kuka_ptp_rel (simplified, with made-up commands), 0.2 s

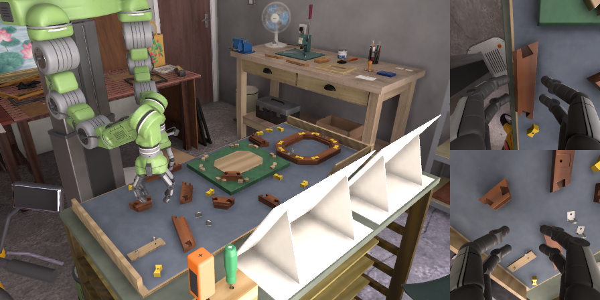R joints 10 -1 55 65 105 165 64, 514 -272 984, 0 0 -100, 85 52 0, 50, tips 18 -33 146, 18 33 146, -18 33 146, -18 -33 146. L joints -42 -34 78 62 130 134 -29, 345 -40 924, 0 0 -100, 93 -37 0, 52, tips 18 34 147, 18 -34 147, -18 -34 147, -18 34 147. Torso joints 776. Base. Camera 1182 -979 1633, -45 77 -46, 87 50 -2

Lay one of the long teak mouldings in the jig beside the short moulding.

R: GRIP(50.5)
L: PTP_REL {A1 -0.05, A2 0.34, A3 -1.43, A4 0.34, A5 0.91, A6 -1.34, A7 0.96}
L: GRIP(52.4)
